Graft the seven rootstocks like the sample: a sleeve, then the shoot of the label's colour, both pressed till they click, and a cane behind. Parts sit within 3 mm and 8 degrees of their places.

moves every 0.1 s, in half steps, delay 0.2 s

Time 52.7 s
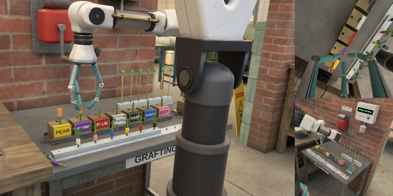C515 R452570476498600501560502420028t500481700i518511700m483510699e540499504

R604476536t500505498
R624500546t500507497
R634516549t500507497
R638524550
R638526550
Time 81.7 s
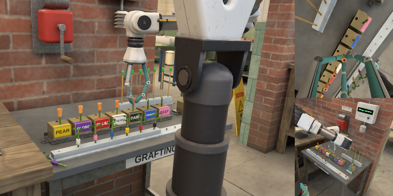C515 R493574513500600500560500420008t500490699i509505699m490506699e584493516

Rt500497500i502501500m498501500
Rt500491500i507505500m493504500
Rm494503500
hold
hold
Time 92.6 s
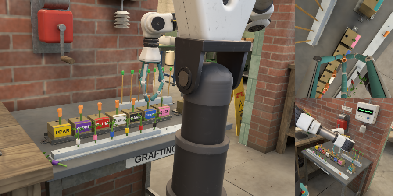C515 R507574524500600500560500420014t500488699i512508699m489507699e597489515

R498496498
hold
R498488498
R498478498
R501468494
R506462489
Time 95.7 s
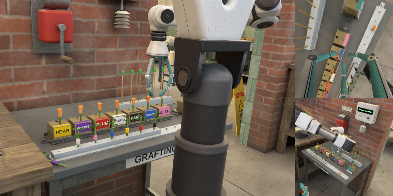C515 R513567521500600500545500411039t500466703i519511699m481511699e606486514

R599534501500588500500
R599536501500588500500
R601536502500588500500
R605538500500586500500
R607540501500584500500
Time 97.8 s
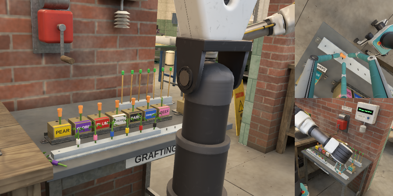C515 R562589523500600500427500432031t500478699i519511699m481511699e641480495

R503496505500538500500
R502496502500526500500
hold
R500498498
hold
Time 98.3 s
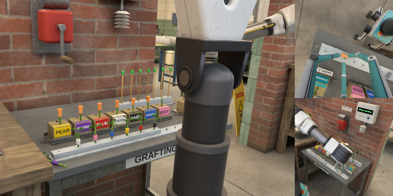C515 R563589524500600500412500453031t500478699i519511699m481511699e641480494

hold
R500512498
R500524498
R498534498
R498532498e491510503
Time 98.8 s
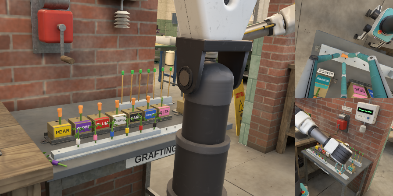C515 R563590524500600499411500455031t500478699i519511699m481511699e641481494

R498522498
R498510498502502500500
hold
hold
R500500498
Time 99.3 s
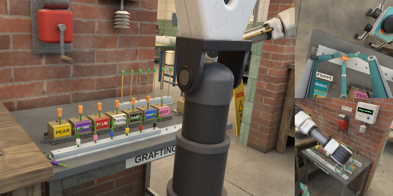C515 R563595524500600500411500455031t500478699i519511699m481511699e640483495

hold
Rt500502500i498499500m502499500
R500498498t500504500i496498500m503498500
hold
Rt500504500i497498500m503498500
R498500498t500504500i497498500m503498500
R498498498t500504500i497498500m503498500
Rt500504500i497498500m503498500
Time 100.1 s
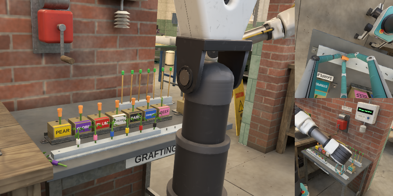C515 R563595524500600500410500456023t500482699i515509699m484509699e640483495

R498496498t500504500i497498500m503498500
R498494498t500504500i497498500m504498500
R498486498t500504500i497498500
R500476498t500504500i501500500m504499500
R498462498t500499500m504498500
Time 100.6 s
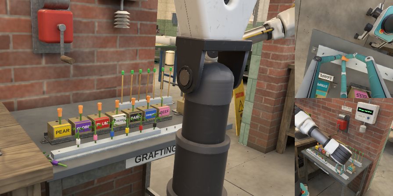C515 R563595524500600500410500456013t500488699i512507699m488506699e640483495

R499454496t500502499i496498499m503498499
R499460496t500507497i488494496m508495496
Ri489494496m509495496
R500488498t500508497i489494496m512494495
Rt500508498i489494496m513494495
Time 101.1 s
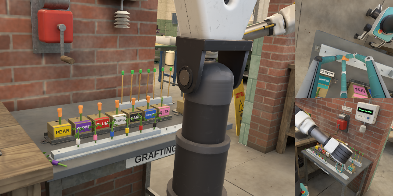C515 R563589524500600500410500456009t500491699i511506699m490505699e642480494

hold
Rt500507498i488494496m514493495
R498496498500498498500t500507497i487494495m514493494
R488484498507492497500t500508497
R478472499515482496500i486493495m515492494
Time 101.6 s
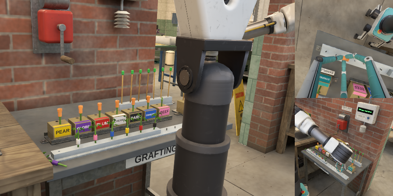C515 R563588524500600500410500456007t500493699i510506699m491505699e642479494

R464464498529466494500
R456462497542452490500i485493494m516492493
R452466497551440488500t500508497
R452472495555434486500
R452476495555432486500t500509497i484493494m517492493
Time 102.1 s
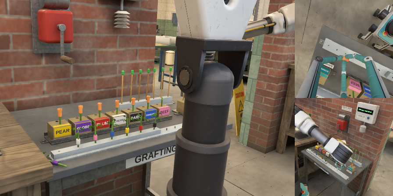C515 R560584525502600509415506447006t500493698i510505699m491505699e641481495

R456478495555432486500i483493493m518491492
R456480497555430486500t500510496
R460482498555430486500
R460482498557430487500i483493493m517492493
R460482500556430489500e512504486
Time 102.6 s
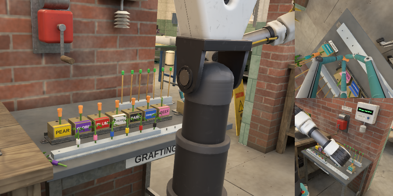C515 R550578527497589546451539422006t500493698i510505699m491505699e638488494

R459484502558430491500
R459484502560432493500
R461484504561432495500
R461484504563434498500
R459484506565436500500t499509497i483493493m517493493
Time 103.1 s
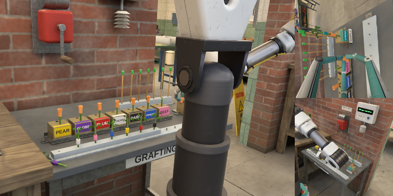C515 R541574530476567570491570430006t500493698i510506699m491505699e639490491

R455486505564440504500
R446486506560446507500
R442488507553456508500
R448492508537470508500
R459498506
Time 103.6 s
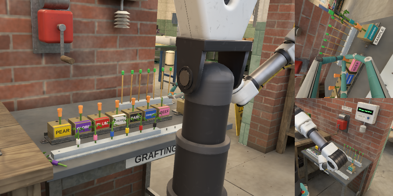C515 R531569532445535576513593466006t500494698i509506699m491505699e641491489

R475500502t499508498m518493493
R486500500
hold
hold
Rt499508497
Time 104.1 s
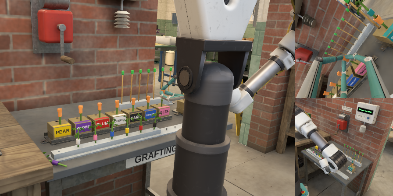C515 R523568533435521573513598483006t500494698i509506699m491505699e637495491

hold
Rt499507497m519494492
R498502498506500503500e493502505
R498508498509500505500
R498514498509500505500
R498518498
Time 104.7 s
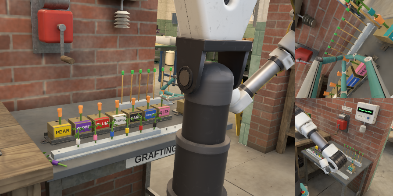C515 R522568534435521573512598484006t500494698i509506699m491505699e636495491

R501518496
R499516496
R499512496
hold
hold
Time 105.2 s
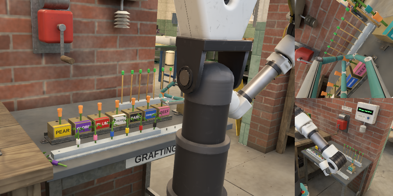C515 R522571534434516574510599487006t500494698i509506699m491505699e633498491

Rt499507498i482493493
Rt499507498
Rt499507498
R500498498t499510496i478491490m526490488
R500510498t499520491i467485483m536484480
R500522498t499522489i463483480m540482477
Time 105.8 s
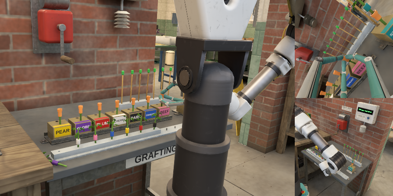C515 R522572533434516574510599487006t500494698i509506699m491505699e633499491

R498538498t499522490
R500548498t499522490m538484479
R500550498t499525490i464487482m537487481
R500546498t500530487i466485482m535485482
R500542498
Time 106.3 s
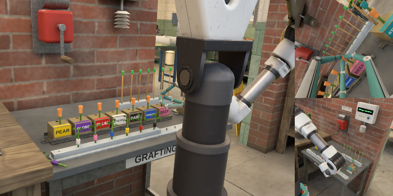C515 R522575534434514574508599489007t500488699i509499697m492499697e631501491

R500536500
R500518500
R500502500
R500492500
R500486498
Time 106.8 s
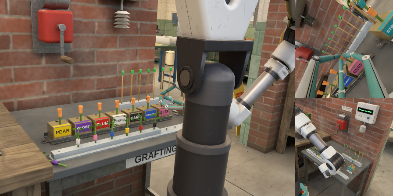C515 R522576533434513574508599490012t500484699i509495697m491494697e630503490

R500490498
Rt500530488i465485481m534485481
Rt500527489i466483481m534483480
hold
hold
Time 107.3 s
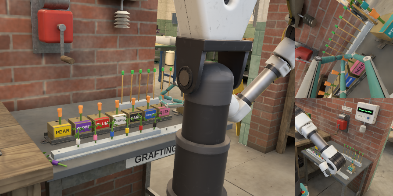C515 R522574534434516574510599488005t500491698i509501698m491501698e632500491

Rt500514495i482491492m518490492
Rt500501500i500500501m500500501
Rt500499500i501500500m499501500
Rt500499500i501501500m499501500
R498498500t500498499i501501499m499501499
R498494500t500498500i501501500m499502500
R498478500t500492501i506505500m493507500
R496458497t500490502i505506501
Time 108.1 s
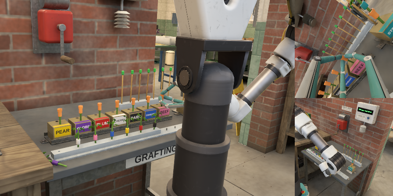C515 R522574533434516574510599487010t500488698i511502699m489502699e633500490

R490436486t500491501m496505500e519468507
R482428473498498502500t500498501i501503501
R469436453481488515500t500502500m500501500
R457452439463476529500
R451472428447468538500
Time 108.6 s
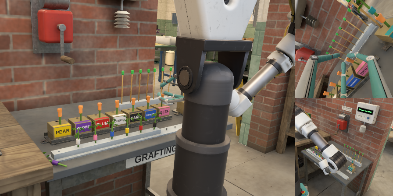C515 R521567532434516573510599487027t500478699i516508699m483509699e635497491

R449486425441464543500
R449496425435466542500i501501500m500501500
R447500425431466538500
R445500425426468533500
R442502420423472526500e481480529
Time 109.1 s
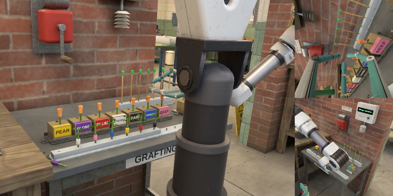C515 R511561519418519554493590457026t500480699i517509700m482509699e638491492

R438500415419478516500
R435498413418484503500
R433496413423492490500
R434492415432498479500e480506513
R438488419442502473500e468504523
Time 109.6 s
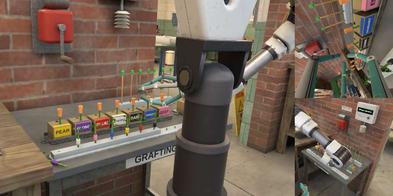C515 R501562504408524530490560421027t500480699i518510700m483510699e634489497

R444488429454506469500
R449490435463510464500
R456496443470512461500
R453498438473516453500
R446500429475522441500
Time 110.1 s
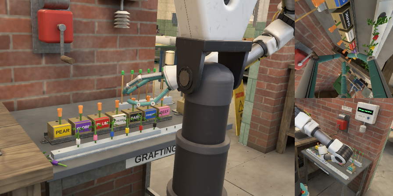C515 R488562487414548515495521402027t500480699i518510700m483510699e626490502

R436500417479528430500
R434502407484530421500e215492561
R431502396492528424500e200492528
R428500390498526435500e212498490
R425500383501518452500
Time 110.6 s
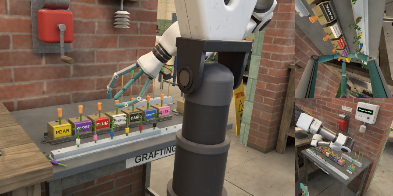C515 R478564474439578516485508401027t500480699i518510700m483510699e592489516

R420500378
R416500374
R414502373
R414508373
R414516375
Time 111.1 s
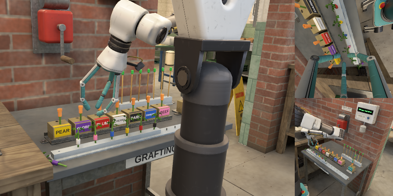C515 R465565453468592520477513404027t500480699i518510700m483510699e544492510

R422540389
R434572405
R454596432
R471604455e482542449
R485592477e497534467
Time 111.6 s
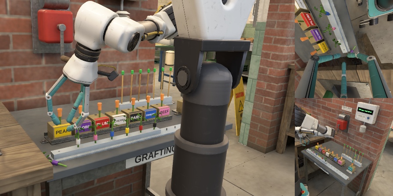C515 R449571431468593521476513404027t500480699i518510700m482510699e522500492

R494572489e503524480
R499548494
hold
R500510498
hold
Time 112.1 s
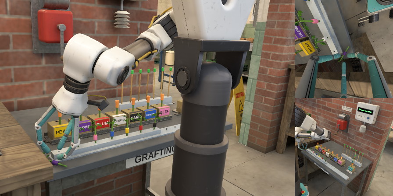C515 R445587425468592521476513404027t500480699i518510700m483510699e520506484

hold
hold
R498494498496512501500
R498488498491524503500
R498486498483542503500
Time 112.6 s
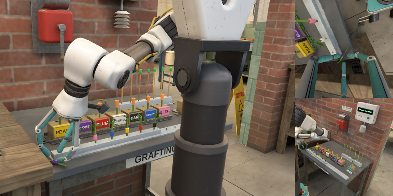C515 R445589425468592520477513404027t500480699i518510700m483510699e520507484

R498486498477556505500
R498488500475568506500
R498490500473574506500
R498492500473578506500
R498492500473580506500e529546470
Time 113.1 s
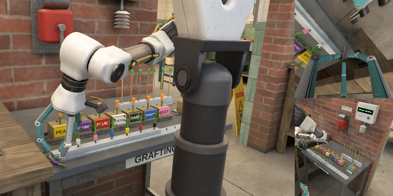C515 R445587425471594518447500415027t500480699i518510700m482510699e524512482

R498494502475580506500
R498492502475580504500
R498494502477580503500
R498492500477582503500
R498494500477582503500
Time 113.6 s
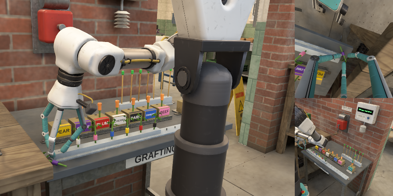C515 R445586425477596514412486455027t500480699i518510700m483510699e530521476

R496494499479582503500
R496494501480582501500e514532450
R496494501482582501500
R495494503482584499500
R495496503482584499500
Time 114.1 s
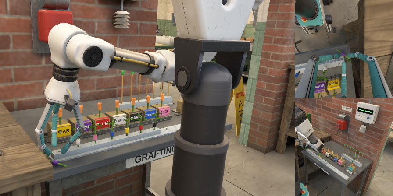C515 R445585425483598511402482510027t500480699i518510700m483510699e533529466

R496496501484584500500
R495496503486584498500
R495496503486584498500e497516441
R493496503486584496500
R495500505488584496500
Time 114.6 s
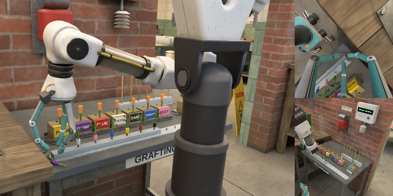C515 R445584426488599507420486558027t500480699i518510700m482510699e535534454

R495498503488582496500
R495500503491582495500
R495500503491582495500e488500448
R495502505493582493500e483494477
R495504505493580493500e481488507
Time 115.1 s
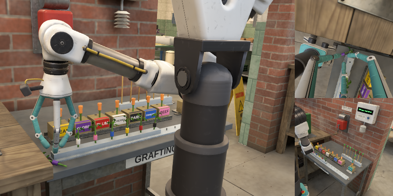C515 R444584427494600503463495593027t500480699i518510700m483510699e534537442

R495512505495566493500e484488528
R495518505497550495500e489490533
R498528502498530498500e496494524
R500530500e502500514
R500524498500506500500
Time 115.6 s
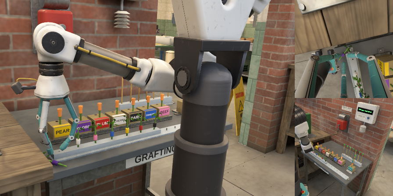C515 R443586428500600500514500599027t500480699i518510700m483510699e531535442

R500514500
hold
hold
hold
hold
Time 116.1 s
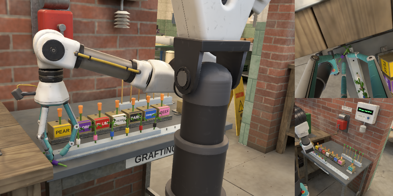C515 R443590428500600500518500598027t500480699i518510700m483510699e531535443

hold
R502512498
R504524499
R504534499
R502532498
R500522498
R500512498
hold
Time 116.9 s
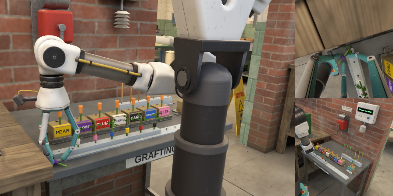C515 R444594428500600500518500598027t500480699i518510700m483510699e532536443

hold
Rt500503500i501499501m502499500
Rt500505500i499498501m504498500
Rt500505500
Rt500505500i499498501m503498500
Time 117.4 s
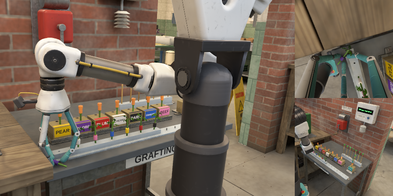C515 R443595428499600500518500598023t500482699i514510698m483510699e533536443

R503504496t500505500i498498501m503498500
Rt500499500m503498500
Rm499500500
Ri497497501
hold
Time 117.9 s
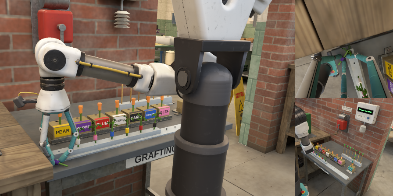C515 R443595428499600500518500598017t500485700i513509699m487508699e533536443

hold
Ri496497500
hold
Ri497497500
Ri497498501
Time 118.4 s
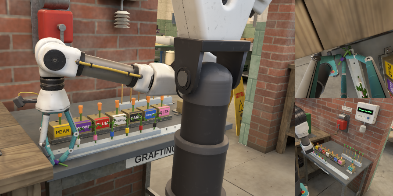C515 R443595428499600500518500598017t500485700i510507699m486508699e533536443

Ri497498501
Ri497498501
Ri497498501
Rt500501500i497498501
Ri497498501
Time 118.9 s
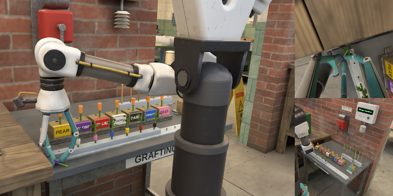C515 R443595428499600500518500598014t500484700i506504699m486508699e533536443

Rt500503499i500499500m502499500
Rt500507498i495496498m507496498
Rt500511496i490493495m512493496
Rt500511496i488492494m512493495
Rt500511496i488491494
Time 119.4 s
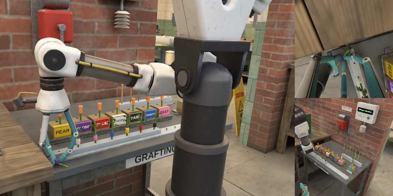C515 R443595428499600500518500598010t500485699i505504699m488507699e532536443

Rm507494497
Ri489491495
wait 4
Ri490490495
R502500498
R502496498
R502488498
R502478498
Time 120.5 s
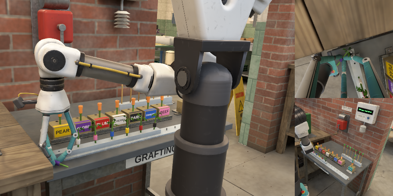C515 R443595428500600500518500598005t500487699i503503698m492505697e533536443

R500466498t500507498i494492497m502498499
R500456498e491494507
R498454498e490490513
R500460500i494491497e489490519
R500472498e492492515
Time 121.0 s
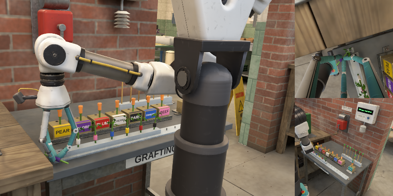C515 R444591428500600500518500598005t500487699i502503698m492505698e532536443

hold
hold
hold
hold
R498480502500500502500t500508498i495490496m502499500e497494518
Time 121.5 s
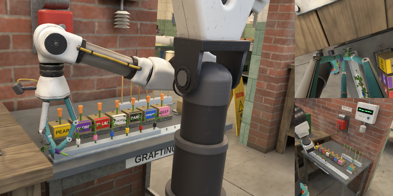C515 R444586428500600500518500598005t500487699i502503698m491505698e531534445

R495464507501500508500e498490536
R486454524505500521500e514496553
R479456543508498538500e541506561
R483462568514498555500e586520572
R495466584518496570500e629534567
R512466591520496578500e670540563
